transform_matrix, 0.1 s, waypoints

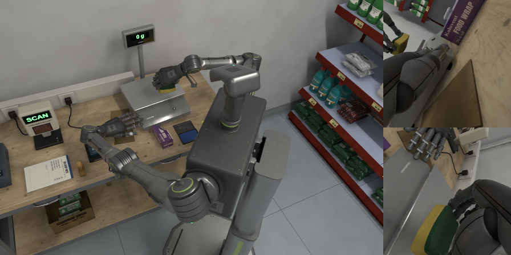R 496 -486 1090, 33 -44 -84, 76 64 -4, 77, tips 18 8 148, 25 104 149, 5 103 149, -15 96 145, -33 99 130. L 641 -220 909, 12 -53 -84, 68 66 -31, 36, tips 66 -123 89, 32 -171 115, 5 -183 121, -21 -172 115, -47 -146 102. Camera -30 691 2230, 19 -63 -76, -94 -35 5
right matrix: -0.555 0.764 0.328 0.496 0.627 0.644 -0.439 -0.486 -0.547 -0.038 -0.836 1.090; gripper: 0.077; thumb: 0.018 0.008 0.148; index: 0.025 0.104 0.149; middle: 0.005 0.103 0.149; ring: -0.015 0.096 0.145; little: -0.033 0.099 0.130
left matrix: -0.722 0.681 0.123 0.641 0.535 0.661 -0.526 -0.220 -0.439 -0.314 -0.842 0.909; gripper: 0.036; thumb: 0.066 -0.123 0.089; index: 0.032 -0.171 0.115; middle: 0.005 -0.183 0.121; ring: -0.021 -0.172 0.115; little: -0.047 -0.146 0.102

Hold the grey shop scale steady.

right matrix: -0.562 0.763 0.318 0.497 0.628 0.644 -0.436 -0.486 -0.538 -0.045 -0.842 1.094; gripper: 0.063; thumb: 0.018 0.013 0.148; index: 0.025 0.101 0.150; middle: 0.005 0.101 0.149; little: -0.033 0.100 0.130
left matrix: -0.725 0.675 0.137 0.643 0.536 0.677 -0.504 -0.220 -0.433 -0.292 -0.853 0.905; gripper: 0.034; thumb: 0.066 -0.123 0.090; middle: 0.005 -0.180 0.125; ring: -0.022 -0.176 0.109
